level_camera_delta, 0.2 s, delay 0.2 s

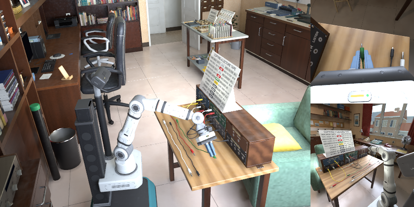R 264 1027 1279, 31 77 -56, -87 0 -49, 10. Camera 1862, -3 47 88, 100 7 0

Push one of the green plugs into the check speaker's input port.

R520485526500465501490
